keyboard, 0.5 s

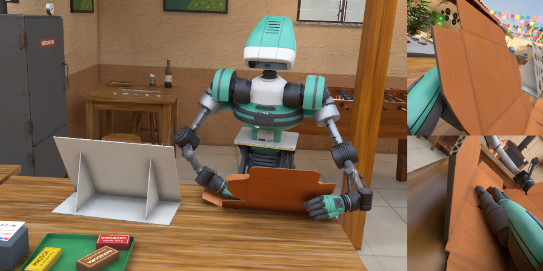R 200 736 1606, 38 92 -5, 92 -38 -8, 32, tips 55 105 73, 27 146 92, 4 157 96, -18 148 93, -40 123 83. L 356 610 1384, -87 40 29, 44 37 82, 0, tips 17 -40 106, 19 -51 107, 6 -43 68, -10 -41 61, -22 -40 55. Base. Camera 1461, 1 26 97, 100 -4 0

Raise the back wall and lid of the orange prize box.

R> x15 thumb 0 -2 0 index 0 -2 3 middle 1 -2 3 ring 0 0 1 little 0 1 0 L> r8 w30 k18 e9 l4
